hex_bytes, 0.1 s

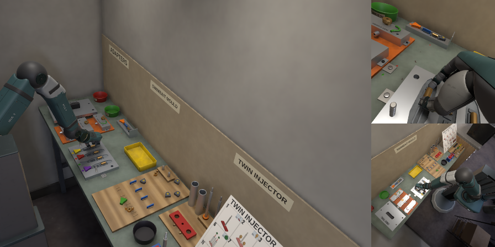R -372 1035 1222, -20 93 29, 82 0 57, 9, tips 15 30 124, 15 64 125, 6 44 63. Base. Camera 1069, 7 57 82, 99 -12 0

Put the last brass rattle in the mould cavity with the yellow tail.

800800800800800800FFF7F47E28017FC81580A80180C7F4800800800
